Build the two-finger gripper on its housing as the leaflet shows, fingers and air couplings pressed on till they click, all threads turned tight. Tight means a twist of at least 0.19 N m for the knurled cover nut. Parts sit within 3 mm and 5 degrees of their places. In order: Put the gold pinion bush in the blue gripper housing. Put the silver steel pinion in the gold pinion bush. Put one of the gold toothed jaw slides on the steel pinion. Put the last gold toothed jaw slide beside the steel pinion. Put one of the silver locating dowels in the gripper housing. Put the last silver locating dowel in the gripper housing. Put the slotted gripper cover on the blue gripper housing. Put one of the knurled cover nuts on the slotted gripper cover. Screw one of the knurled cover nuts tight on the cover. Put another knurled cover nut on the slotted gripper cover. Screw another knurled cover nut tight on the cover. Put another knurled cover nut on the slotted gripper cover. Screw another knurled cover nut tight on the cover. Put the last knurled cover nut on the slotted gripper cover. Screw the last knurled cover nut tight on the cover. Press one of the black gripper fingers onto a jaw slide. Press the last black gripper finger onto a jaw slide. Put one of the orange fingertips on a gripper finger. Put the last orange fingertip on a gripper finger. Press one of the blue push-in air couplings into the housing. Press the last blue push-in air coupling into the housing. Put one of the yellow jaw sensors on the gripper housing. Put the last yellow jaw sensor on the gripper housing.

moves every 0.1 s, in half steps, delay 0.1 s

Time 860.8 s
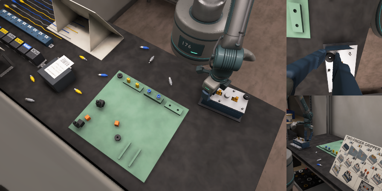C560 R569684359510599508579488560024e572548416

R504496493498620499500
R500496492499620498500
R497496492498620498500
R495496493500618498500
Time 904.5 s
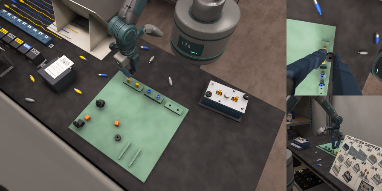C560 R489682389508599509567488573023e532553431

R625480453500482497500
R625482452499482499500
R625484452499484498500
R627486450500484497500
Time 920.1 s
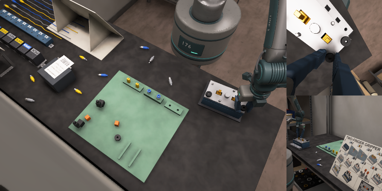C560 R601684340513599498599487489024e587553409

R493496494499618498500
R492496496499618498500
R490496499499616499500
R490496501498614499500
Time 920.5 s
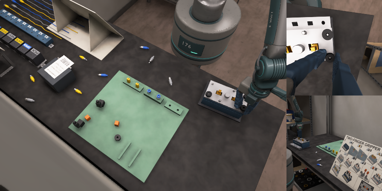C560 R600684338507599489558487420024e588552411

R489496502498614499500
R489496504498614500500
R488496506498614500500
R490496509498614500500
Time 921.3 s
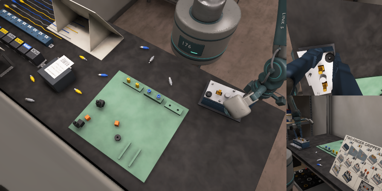C560 R595684338489599492421486441034e592553411

R501498506500500500500
hold
R500498504500498500500
R503494499500466500500
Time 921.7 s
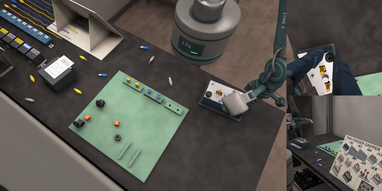C560 R595684338488599492418486444030e592553411

R504488493500422500500
R509484491500390500500
R511484492499382499500
R514490496499382498500
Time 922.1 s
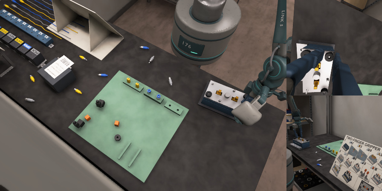C560 R596683337493599488451486414030e591552412

R517494500497384499500
R517498506498386500500
R516496509498388500500
R513496512501386498500
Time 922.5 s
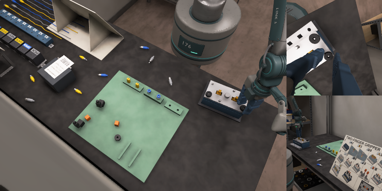C560 R599682337503599486531486406030e589551413

R513496515501384498500
R509498517501382498500
R507498520500382500500
R502498521500382500500
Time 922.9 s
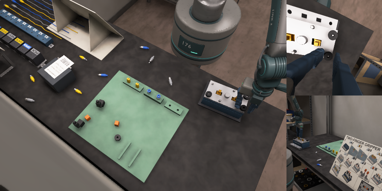C560 R602682339512599493590486458030e588552412

R500498521500382500500
R496496520500382500503
R491498519502382500500
R489498517502382501500
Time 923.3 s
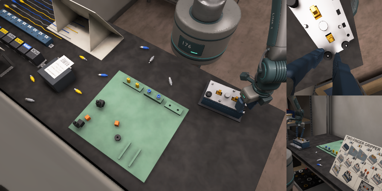C560 R602682343512599504591487539032e588553410

R486498515502382501500
R482498513500382500500
R481502508500382500500
R482504503501382502500
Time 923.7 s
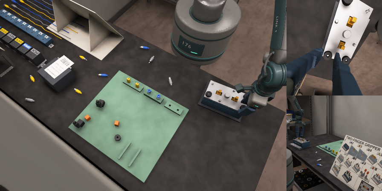C560 R599682345505599512532487594033e589555408

R484506499500382502500
R484506495500382502500
R483504494500382502500
R488502492499408502467
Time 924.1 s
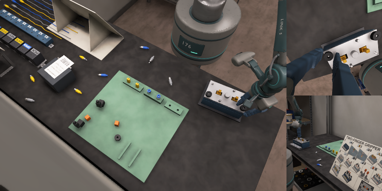C560 R596683345494599512451487586033e591556407

R498498496499452502500
hold
hold
R499496506
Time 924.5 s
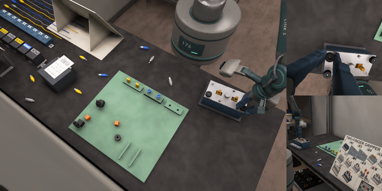C560 R595684343488599508420486558024e592556407

hold
hold
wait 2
R502496509500548500500
R507498512500594500500
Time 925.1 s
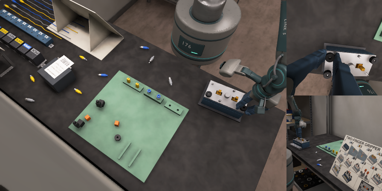C560 R595684343489599508421486560024e592556407

R511498511501620499500
R512498511501620498500
R512498507501620498500
R513498504500622498500
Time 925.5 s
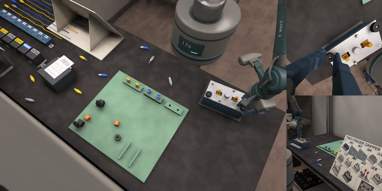C560 R598684344498599513488487598024e590557406

R512498504500622498500
R513496501500622498500
R510496497501620497500
R509496495502622499500
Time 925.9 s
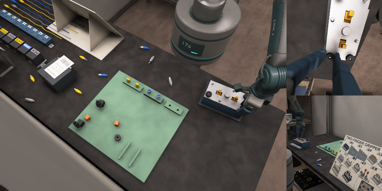C560 R600684343509599509566488574024e588556407

R507496495501622498500
R504496493501622498500
R502496494501620498500
R498496494500620498500
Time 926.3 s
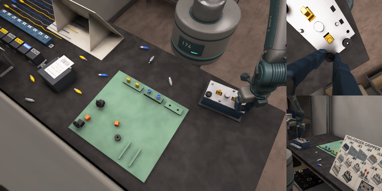C560 R601684340513599499599487500024e587554409

R497496494500622498500
R494496496499622498500
R491496497499620498500
R490498499500618497500
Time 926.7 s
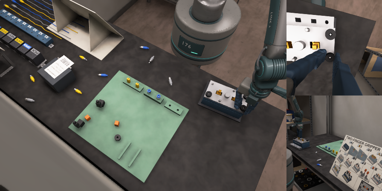C560 R600684338508599489567487427024e588552411

R490498501499616497500
R490498504498614499500
R489498506498614500500
R488498508498616500500
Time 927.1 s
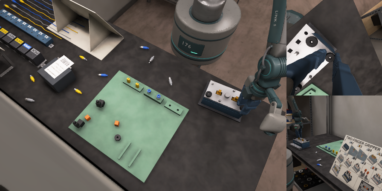C560 R598684337499599486494486401024e589552412

R490498510498618500500
R490498513500618500510
R494498512500588500506
R498498509499544501500
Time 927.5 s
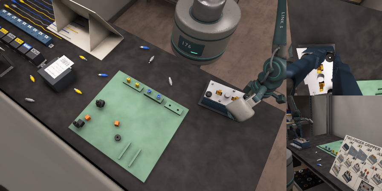C560 R595684338489599491425486436024e591553411

hold
R501498506500500500500
R502492501501466498500
R506486494500422500500
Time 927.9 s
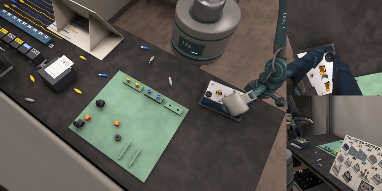C560 R595684338488599491420485442030e592553411

R509484492498394499500
R511486492499388499500
R514490496499386498500
R517494500500386500500
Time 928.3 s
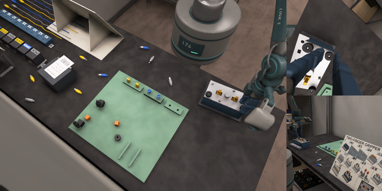C560 R597682337497599486479486403030e590551412

R517496505498388500500
R516498509498388498500
R514496512499386498500
R511496514500384500500
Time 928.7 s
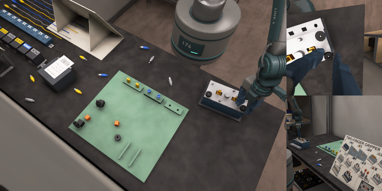C560 R601682337507599488555486418030e589551413

R510498517500382500500
R507498520500382500500
R503498521502382499500
R498496521502382499500
